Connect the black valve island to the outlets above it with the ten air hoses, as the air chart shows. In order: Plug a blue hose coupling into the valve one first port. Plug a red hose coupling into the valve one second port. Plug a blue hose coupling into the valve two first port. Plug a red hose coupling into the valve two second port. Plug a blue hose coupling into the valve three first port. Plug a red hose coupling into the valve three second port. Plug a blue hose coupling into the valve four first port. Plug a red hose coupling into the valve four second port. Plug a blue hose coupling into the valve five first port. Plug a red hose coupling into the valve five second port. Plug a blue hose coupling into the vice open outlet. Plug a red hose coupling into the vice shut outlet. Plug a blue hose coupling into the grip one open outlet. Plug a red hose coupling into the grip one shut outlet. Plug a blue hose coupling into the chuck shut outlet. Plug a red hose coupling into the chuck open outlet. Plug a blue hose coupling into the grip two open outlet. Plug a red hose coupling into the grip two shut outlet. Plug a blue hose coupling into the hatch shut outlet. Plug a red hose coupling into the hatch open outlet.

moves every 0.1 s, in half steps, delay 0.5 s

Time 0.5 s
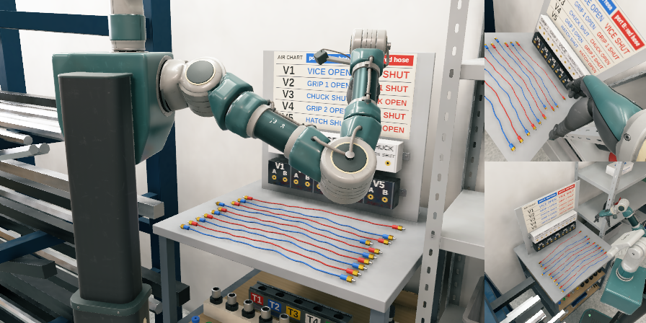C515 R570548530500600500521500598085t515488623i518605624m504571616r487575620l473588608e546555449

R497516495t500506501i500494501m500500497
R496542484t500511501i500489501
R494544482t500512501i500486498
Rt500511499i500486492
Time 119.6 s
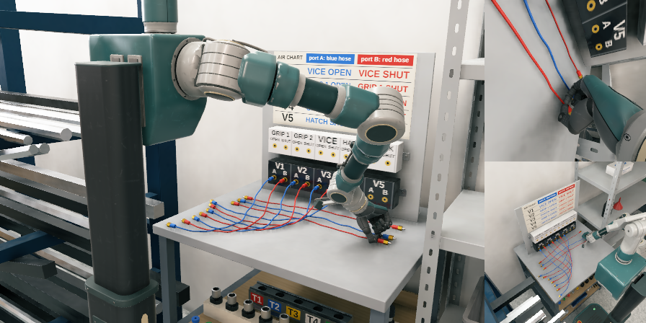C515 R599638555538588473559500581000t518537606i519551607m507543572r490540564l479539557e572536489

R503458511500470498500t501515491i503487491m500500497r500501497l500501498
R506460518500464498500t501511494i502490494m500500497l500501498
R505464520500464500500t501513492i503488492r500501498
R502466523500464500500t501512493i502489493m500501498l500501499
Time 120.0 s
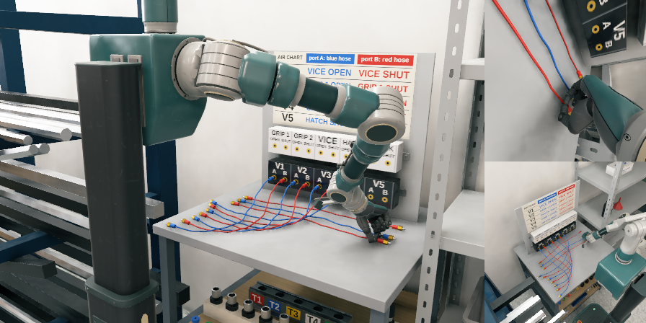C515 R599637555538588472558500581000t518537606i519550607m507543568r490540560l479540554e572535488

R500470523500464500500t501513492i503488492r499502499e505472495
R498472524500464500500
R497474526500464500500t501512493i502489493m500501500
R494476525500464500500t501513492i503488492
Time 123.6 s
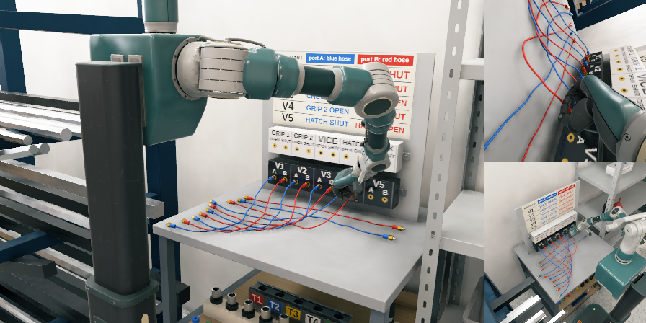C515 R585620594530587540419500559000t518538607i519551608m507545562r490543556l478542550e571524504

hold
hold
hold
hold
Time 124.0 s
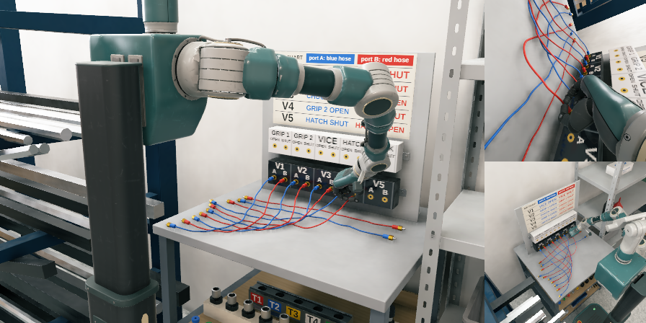C515 R585620594530587540419500559000t518538607i519551608m507545562r490543556l478542550e571524504

hold
hold
hold
hold
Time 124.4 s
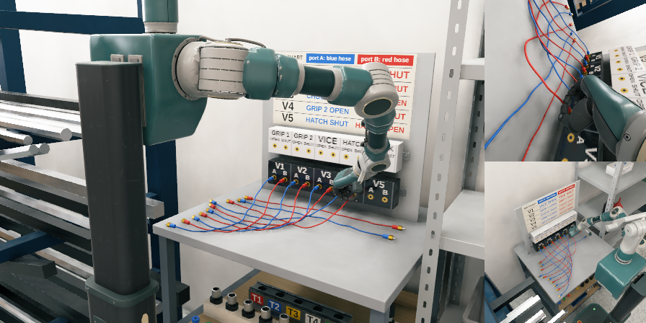C515 R585620594530587540419500559000t518538607i519551608m507545562r490543556l478542550e571524504

hold
hold
R505498514500498498500
R512498526500496498500
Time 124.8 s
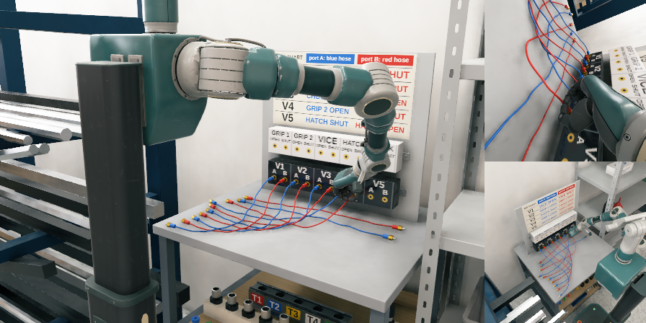C515 R585620594530587540419500559000t518538607i519551608m507545562r490543556l478542550e571524504

R510498525
R505498514
R501496504
R501496502
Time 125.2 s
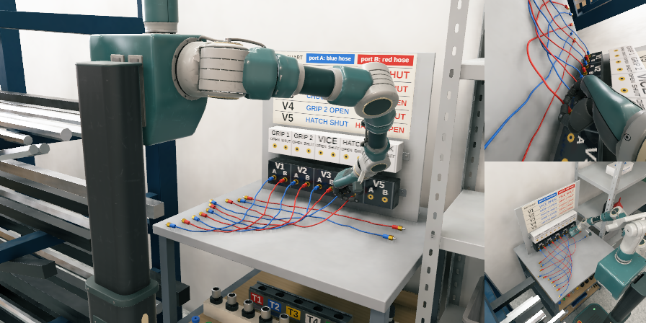C515 R585620594530587540419500559000t518538607i519551608m507545562r490543556l478542550e571524504

R502498507
R500500506
R502498509i502489493e495516505
R504494509t501514492i503487491
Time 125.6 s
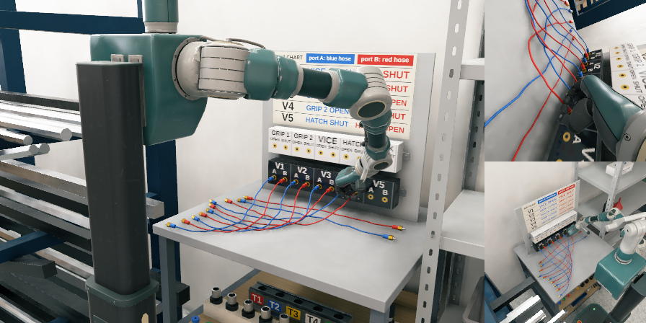C515 R588620599529586541418500558000t518538607i519551608m507545562r490543556l478542550e569526509

R506496508t501517490i503485489
R507494512t502519488i504483487
R507496514t502521486i504482485
R509496515t502523485i504480484
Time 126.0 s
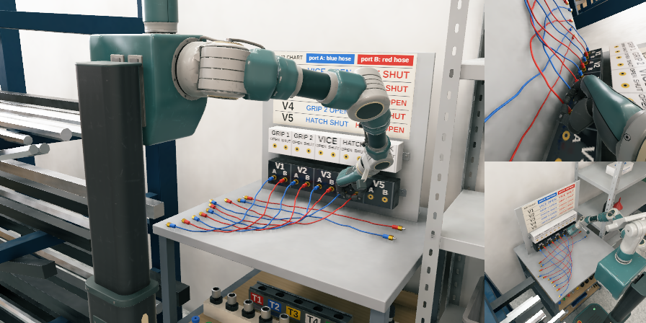C515 R589620600529586541418500558000t519538607i519551608m507545562r490543556l478542550e568527510

R511494515t502523484i505480483
R510492517
R510492519
R509494515
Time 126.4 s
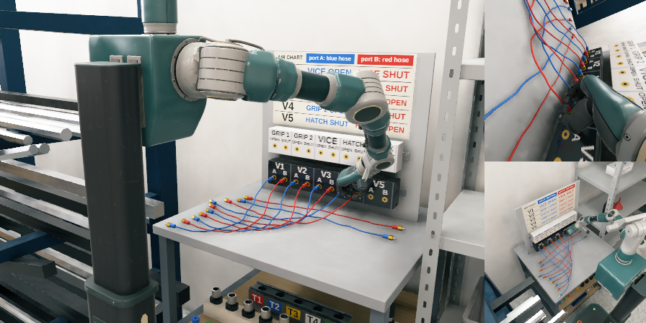C515 R589620601529587541418500558000t519538606i520550608m507545562r490543556l478542550e567529511

hold
hold
R506494510t502523485i505480484
R502494507t501517490i503487490m500500502r500499502l500499501
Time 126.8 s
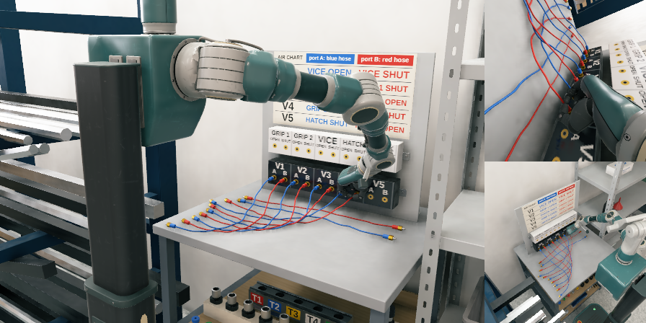C515 R590620602529587541418500558000t519538606i520550607m507545562r490543556l478542550e566530513

R501494504t499504497i500500497m500499506r500499504l501499503
R500494502t499495501i499510500m500497508r500498508l501498507
R496494499t499493502i499511501m499499508r500499505l501499505
R495494497t498492502i499511502
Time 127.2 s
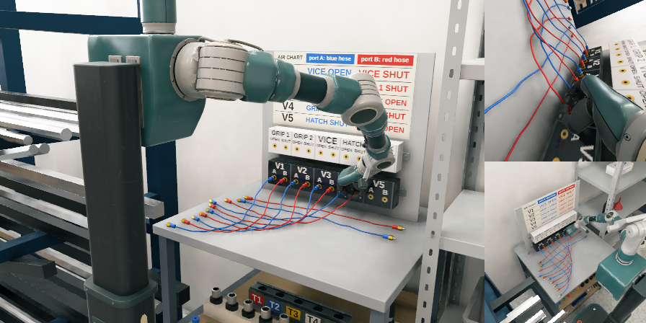C515 R590620602529587541418500558000t519538606i520550607m507545562r490543556l478542550e566531513

R495496495t497494501i499505501m500500502r500500502l500500502
R496494493i499500500m500500502
R489484485500502500500t499500500r500500502l500500502
R487474478500510500500t500502500i500499500r500500502
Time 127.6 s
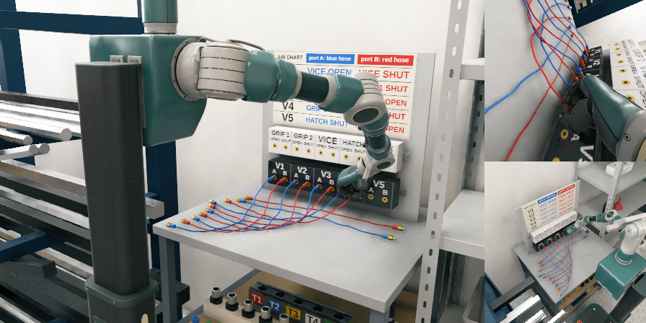C515 R590621602529586541418500558000t519538605i519554606m507544568r490541560l479540554e567530512

R490470475500520500500
R492476475500530500500l501499501
R494480476500534500500
R496484474500536502500
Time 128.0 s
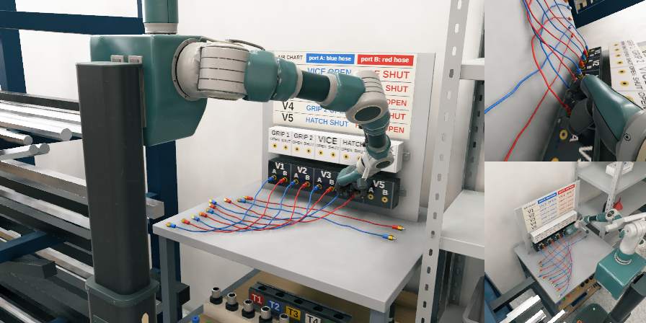C515 R590620602530586541418500558008t517530607i518563608m506543573r490540564l478540558e568529511

R501488473500536502500
R503490474500534500500
R502492476500534500500
R502494476500536500500
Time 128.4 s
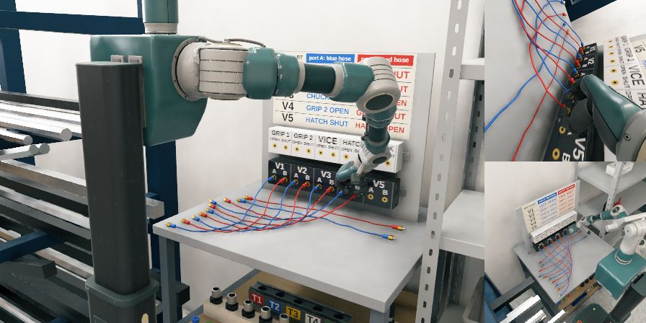C515 R588615596535586537427500569006t517531607i518563608m506543574r490540566l479539559e572520503

R502498476500536500500
R504498476500534500500
R504500474500534500500e502502492
R506500477498536500500e503512486
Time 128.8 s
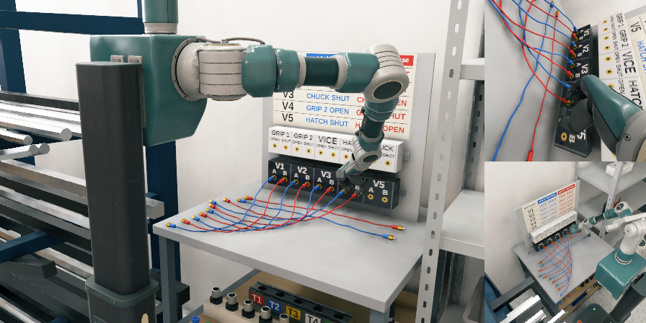C515 R589612590542587526448499585006t517532607i518563608m506543574r490540566l479539560e573514498

R506504477498536500500e503520482
R506504477500534500500e503522482
R506506477500534500500e502528484
R505508479500534500500e501532488
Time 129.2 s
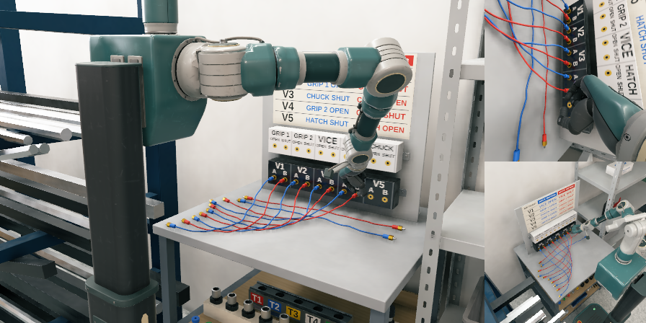C515 R590612585547587515472499596006t517532607i518563608m506543574r490540566l479539560e574511496

R505508479500534500500e500530492
R507508479500536500500e498524500
R508512477500536500500
R507514479500534500500
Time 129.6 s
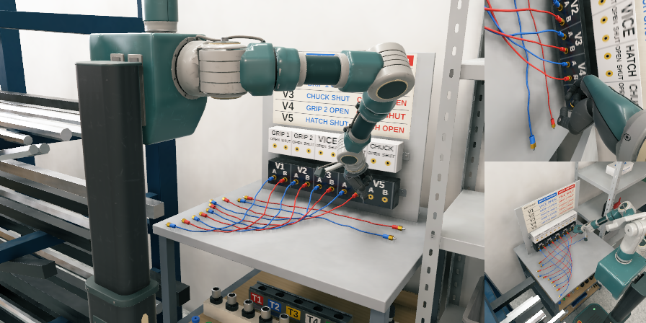C515 R593612579548588501499499600006t517532607i518563608m506543574r490540566l479539560e574514493

R507516479500534500500
R509520480498534500500
R511528480498528500500
R510534484500520498500
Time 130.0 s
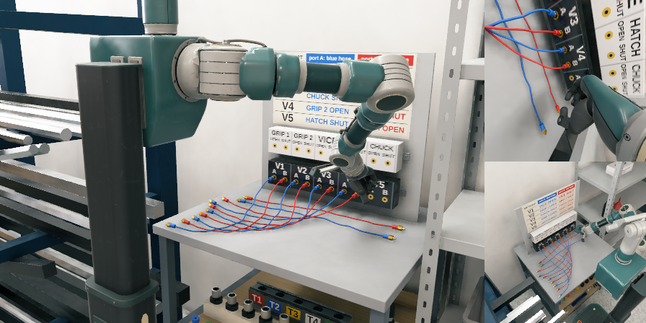C515 R595614573546588489525499597006t517532607i518563608m506543574r490540566l479539560e575520490

R505522489
R499506496500504500500
hold
hold
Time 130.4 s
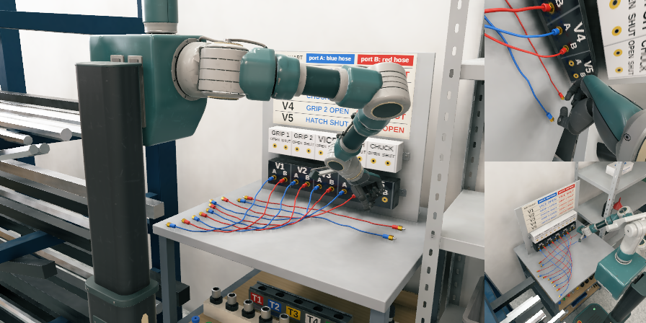C515 R597619568541588477549500587006t517532607i518563608m506543574r490540566l479539560e574524493

hold
hold
hold
hold
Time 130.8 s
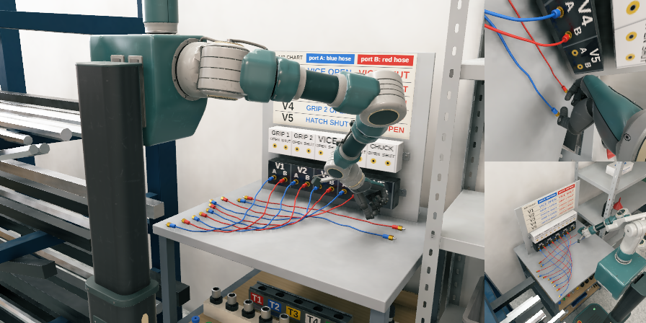C515 R599624566539588473558500582006t517532607i518563608m506543574r490540566l479539560e573528494

hold
hold
hold
hold
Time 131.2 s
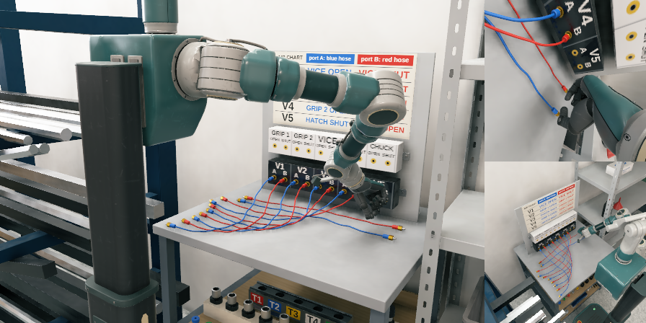C515 R599623566538588473558500582006t517532607i518563608m506543574r490540566l479539560e573528494

hold
hold
hold
hold
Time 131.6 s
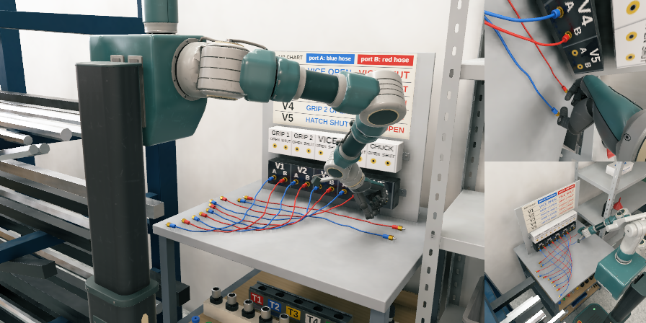C515 R599623566539588473558500582006t517532607i518563608m506543574r490540566l479539560e573528494

hold
hold
R508518492
R519536484e496518501
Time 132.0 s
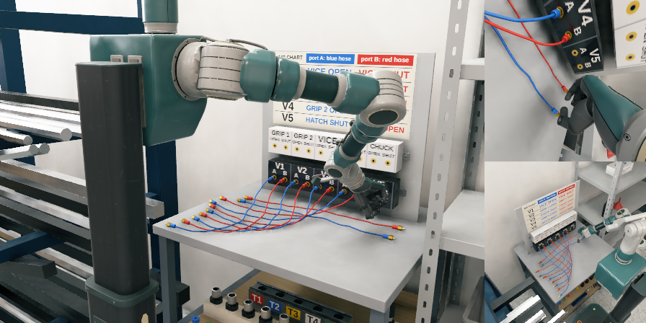C515 R599623566539588473558500582006t517532607i518563608m506543574r490540566l479539560e573528494

R521542481e495520505
R518538486e494520507
R511532490
R506524493
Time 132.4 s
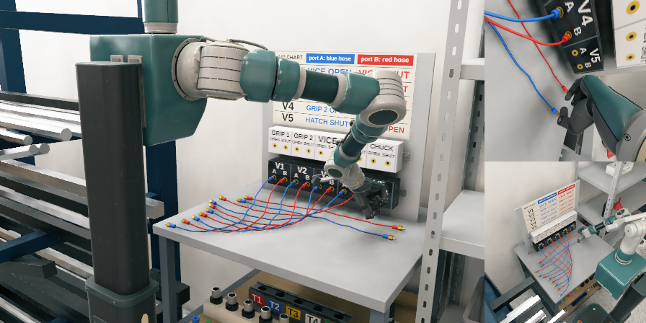C515 R599623566539588473558500582006t517532607i518563608m506543574r490540566l479539560e573528494

R501518496
R499516498
R498512500
R498508500
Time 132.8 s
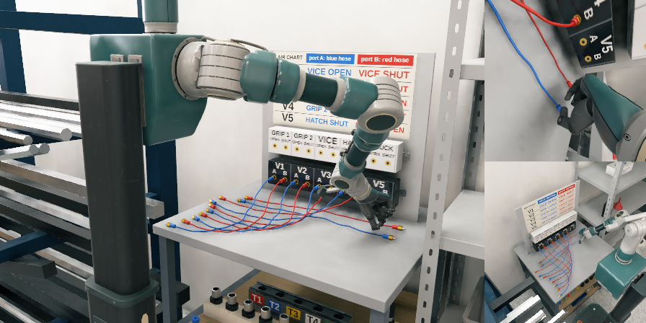C515 R603632563538588473558500582006t517532607i518563608m506543574r490540566l479539560e572532495

hold
hold
R494502500t501504500i501495501
R491502502
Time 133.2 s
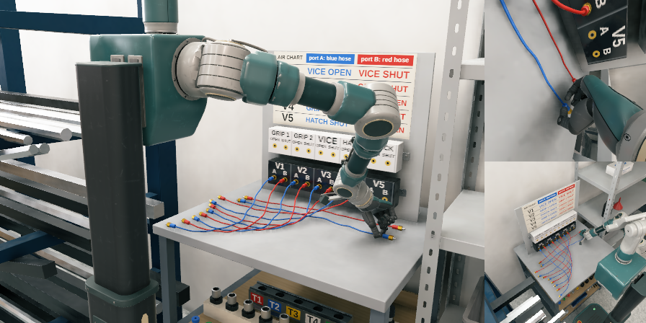C515 R604637562538588473558500582006t517532607i518563608m506543574r490540566l479539560e571535496

hold
Rt500502500i500495500
Ri500495500
Rt500502500i500495500
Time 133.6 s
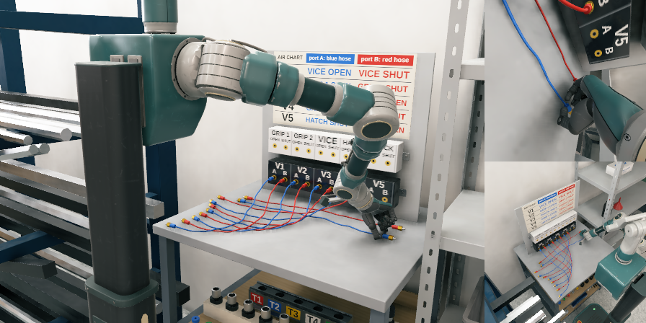C515 R605638562539588473558500582006t517532607i518562607m506543574r490540566l479539560e571536496

Rt500503500i500496500
Ri500496500
Rt500504500i501496500
Rt500505499i501495499
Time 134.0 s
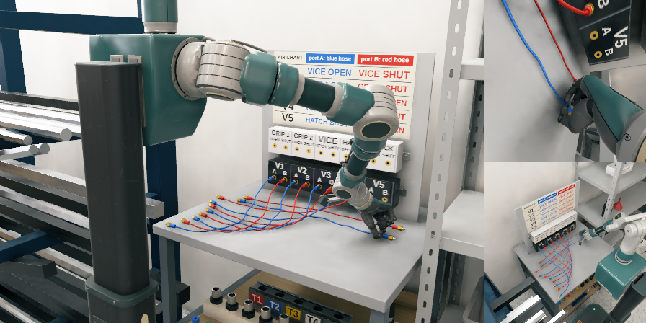C515 R604638563539588473558500581000t518536607i519557608m506543574r490540566l479539560e570536496

hold
Rt500504498i500497498l500500499
Rt501508495i501493495m500500497r500500497l500500498
Rt502512493i502489493l501500497
R497500497t502515491i503487491m500500497r500500497
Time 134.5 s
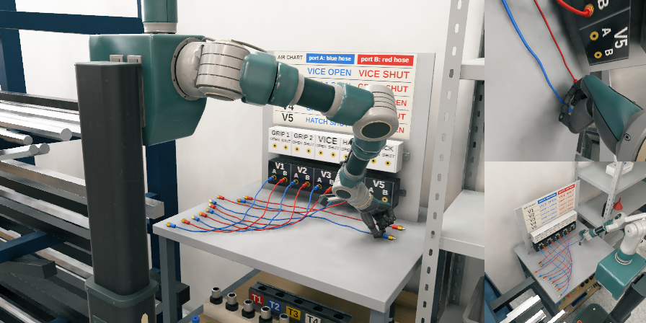C515 R604637563539588473558500582000t517538607i519552608m506543574r490540566l479539560e570536496

R496490499500494500500t503521485i504481486m500500497r500500497l501500497
R498476500500488500500t504523483i505479484m500500497r500500497
R500466502500480498500t503521485i504481485m500500497r500500497l500500498
R497464503500470498500t503518489i504484489m500500497r500500497l500500498
R499466506500466500500t502514492i503488492m500500497l500501498e509484463
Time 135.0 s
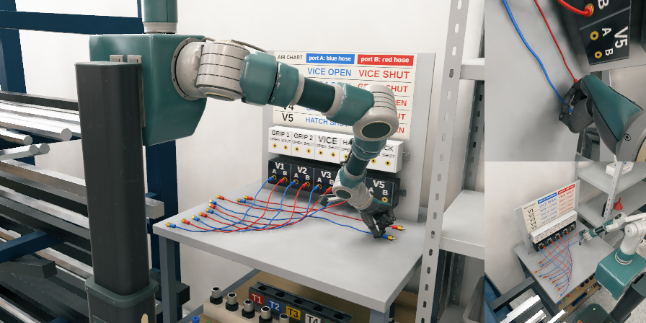C515 R604638563538588473558500582000t517539607i519552608m506543571r490540564l479539557e570536496

R500470508500464500500t502513492m500500497r500501497l500501498
R500472508500464500500t502516490i503486490m500500497l500501498
R499470510500466498500t502515490r500501498
R497472512500466498500m500501498r500501499l500501499
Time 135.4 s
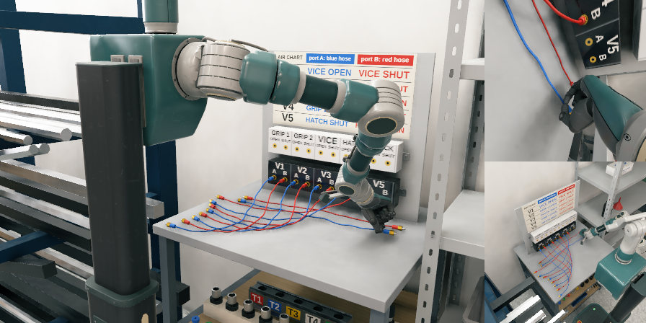C515 R604633563542588478548499588000t517539607i519551608m506544568r490540560l479539555e572533493

R497474512500464500500t502512492i502489492
R495476511500464500500m500501499r499501499l500501499
R493476511500466500500r499501499
R489476512500466500500t502513492i502487491r500502499l500501500
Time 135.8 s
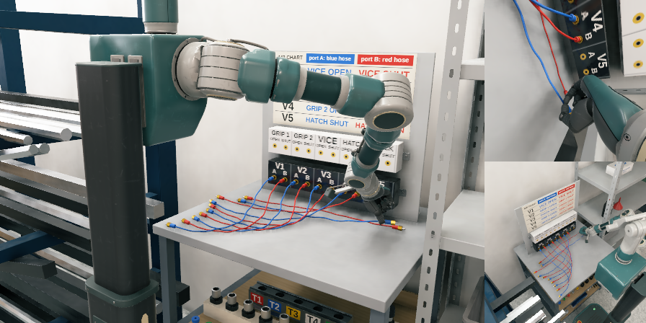C515 R605626565547588490523499597000t517539607i519552609m506544564r490541557l479540552e574528486

R488478514500466500500t502512493i502488492
R484480514500464500500r500501500
R481484516500464500500
R480488515500466500500
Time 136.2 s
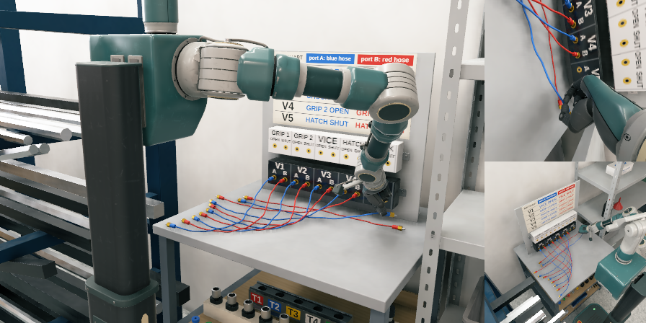C515 R604621569549587502496499600000t517539607i520552608m506545562r490542556l478541551e575524483

R478490515500466500500
R475494516500464500500
R477498517500464498500e498512516
R477504519500466500500
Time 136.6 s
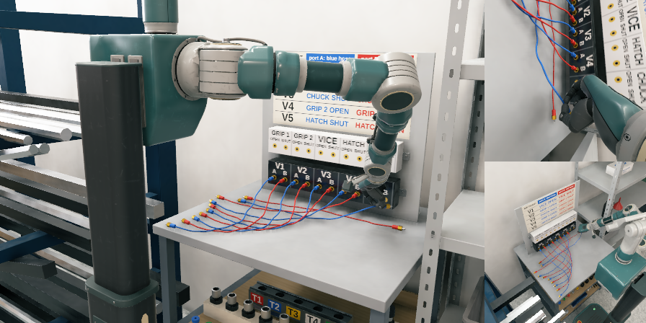C515 R602617572547587515470500595000t517539607i519552608m506545562r490543556l478542551e575518484

R478508521500466500500t502513492i503487491
R481510526500466500500i503488492
R487512528500466500500t502512493
R496514532500474500500
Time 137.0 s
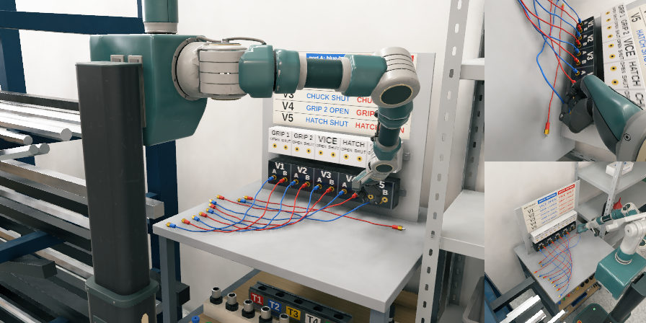C515 R597615577542587527446500584000t517539607i519552609m506545562r490543556l478542551e575516487

R504512534500484498500
R502506523500492498500
hold
R499498498
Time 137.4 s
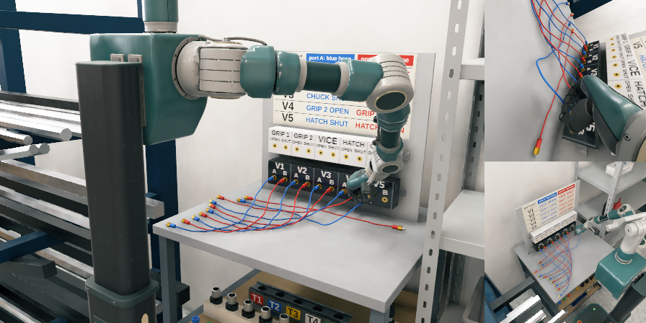C515 R593617582534587537426500567000t517539607i519552609m506545562r490543556l478542551e574519492

hold
hold
hold
hold
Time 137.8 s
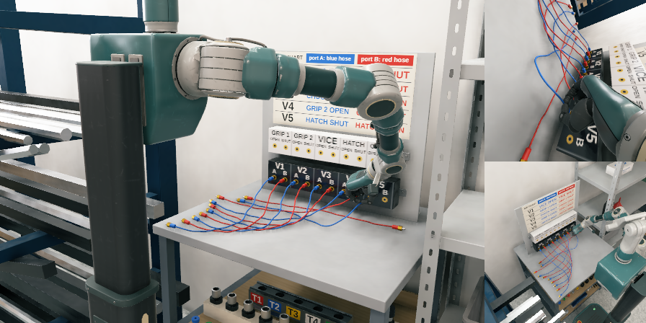C515 R594620588530586540419501558000t517539607i519552609m506545562r490543556l478542551e572525501

hold
hold
hold
hold
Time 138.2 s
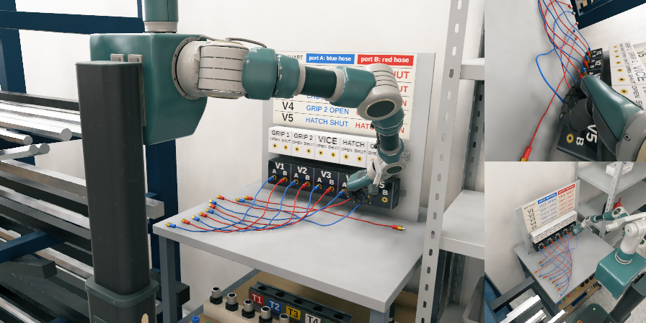C515 R594620588530586541419501559000t517539607i519552609m506545562r490543556l478542551e572525501

hold
R496498499
hold
hold
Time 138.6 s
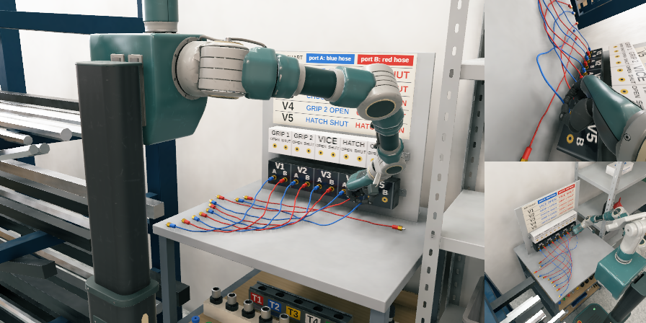C515 R594620588530586540419501559000t517539607i519552609m506545562r490543556l478542551e572525501

hold
hold
hold
hold
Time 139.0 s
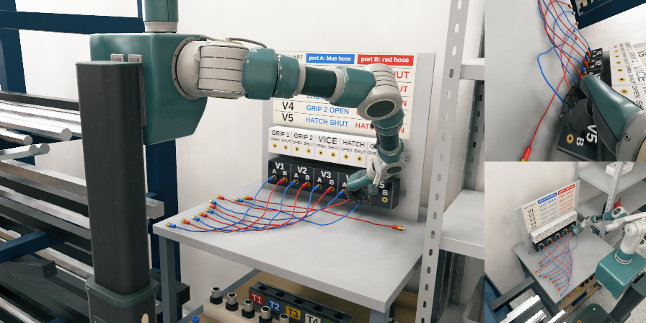C515 R594620588530586540419501559000t517539607i519552609m506545562r490543556l478542551e572525501

hold
hold
hold
hold
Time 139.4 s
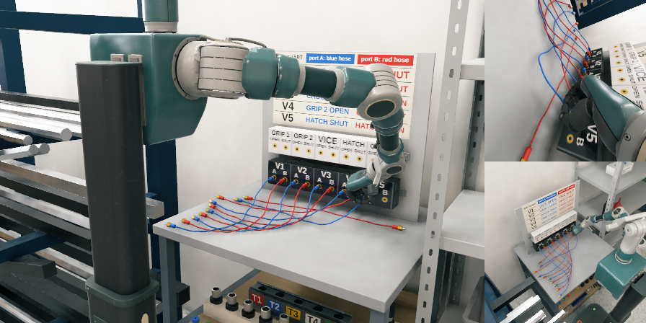C515 R594620588530586540419501559000t517539607i519552609m506545562r490543556l478542551e572525501

hold
hold
hold
hold
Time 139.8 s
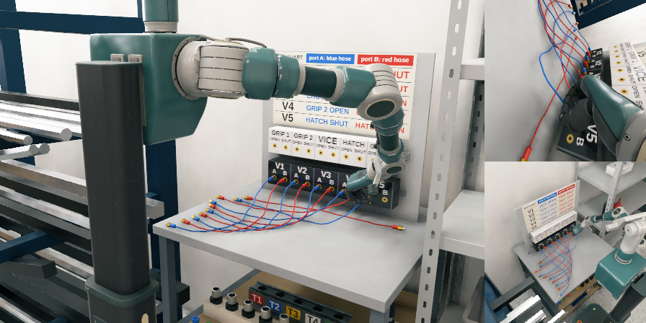C515 R594620588530586540419501559000t517539607i519552609m506545562r490543556l478542551e572525501

hold
R501498504502492499500
R506496510505482497500
R509496513507478496500
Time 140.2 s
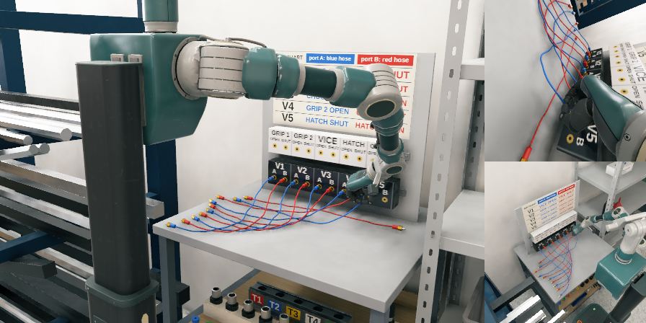C515 R594620588530586540419501559000t517539607i519552609m506545562r490543556l478542551e572525501

R509496515505480495500
R506498510503488497500
R502498509
R501498504
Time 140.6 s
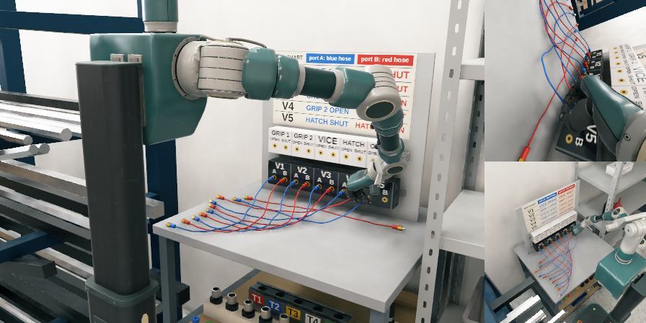C515 R595620589529586543417501555000t517539607i519552609m506545562r490543556l478542551e572525501

R501498504
R502498507
R502498509
R502496509t502513492i503487491
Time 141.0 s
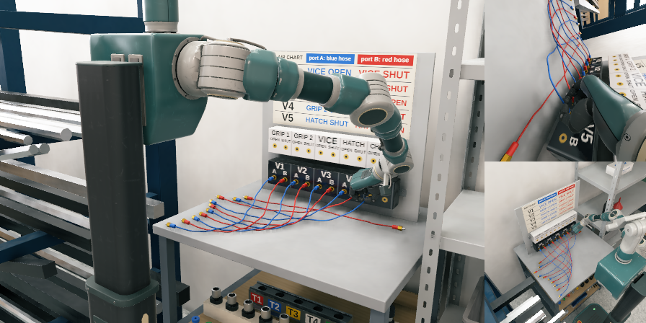C515 R597620592526583549411501545000t517539607i519552609m506545562r490543556l478542551e569530506

R504496509t502515490i503485489
R505496512t503518489i504483488
R505494514t503519487i504482486
R506494516t503521485i504480484
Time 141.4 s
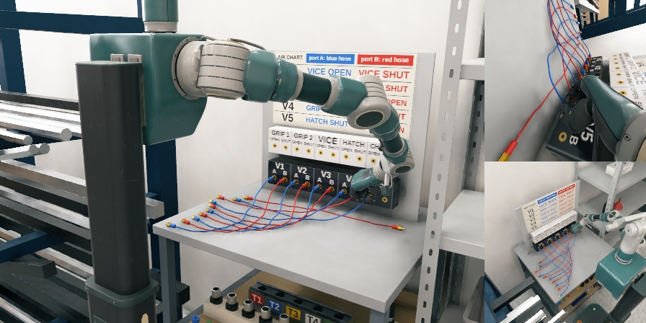C515 R598620593525584549411501545000t517539607i519552609m506545562r490543556l478542551e568531508

R508494517t504523483i505478482
R508496518t504523484
R507494520i505479483
R504496516
